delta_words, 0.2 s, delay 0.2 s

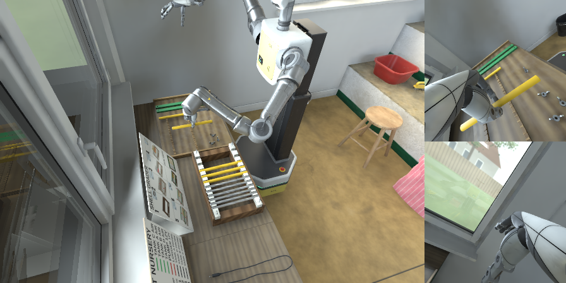R -231 608 1560, -41 90 -12, -90 -43 -11, 104, tips 9 -10 133, 25 112 135, 7 113 135, -11 113 131. L -106 963 1038, 1 100 -7, 28 -7 -96, 3, tips 16 -38 134, 17 -65 135, 7 -48 68, -11 -46 61. Base. Camera 1101, 0 73 69, 100 0 0

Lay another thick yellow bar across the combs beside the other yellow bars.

R right 0t500500500i500500500m500500500r500500500 L right 58 up 4 near 81 tipnear 3 ccw 1 tipright 1 close 3t501490497i501509497m500500500r500501501 B500500500
